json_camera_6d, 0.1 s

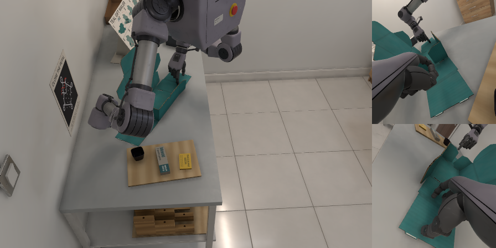R -34 -251 1758, 2 69 72, -44 66 -61, 46, tips 15 5 124, 24 88 125, 5 43 73, -11 40 64, -27 38 58. L -256 20 1436, 9 58 81, -43 76 -50, 0, tips 32 -78 95, 26 -110 121, 5 -40 64, -11 -37 59, -27 -36 54. Base. Camera 1110, -2 -69 -72
{"right": {"position": [-0.034, -0.251, 1.758], "rotation": [0.899, 0.304, -0.316, -0.438, 0.656, -0.615], "gripper": 0.046, "thumb": [0.015, 0.005, 0.124], "index": [0.024, 0.088, 0.125], "middle": [0.005, 0.043, 0.073], "ring": [-0.011, 0.040, 0.064], "little": [-0.027, 0.038, 0.058]}, "left": {"position": [-0.256, 0.020, 1.436], "rotation": [0.901, 0.302, -0.312, -0.426, 0.755, -0.498], "gripper": 0.000, "thumb": [0.032, -0.078, 0.095], "index": [0.026, -0.110, 0.121], "middle": [0.005, -0.040, 0.064], "ring": [-0.011, -0.037, 0.059], "little": [-0.027, -0.036, 0.054]}, "base": [0.000, 0.000, 0.000]}

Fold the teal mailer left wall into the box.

{"right": {"position": [-0.033, -0.243, 1.765], "rotation": [0.895, 0.313, -0.317, -0.445, 0.662, -0.604], "gripper": 0.045, "thumb": [0.015, 0.006, 0.125], "index": [0.024, 0.088, 0.125], "middle": [0.005, 0.044, 0.072], "ring": [-0.011, 0.040, 0.065], "little": [-0.027, 0.038, 0.057]}, "left": {"position": [-0.256, 0.020, 1.435], "rotation": [0.901, 0.302, -0.312, -0.426, 0.755, -0.499], "gripper": 0.000, "thumb": [0.031, -0.063, 0.110], "index": [0.026, -0.108, 0.122], "middle": [0.005, -0.040, 0.066], "ring": [-0.011, -0.038, 0.059], "little": [-0.026, -0.036, 0.055]}, "base": [0.000, 0.000, 0.000]}
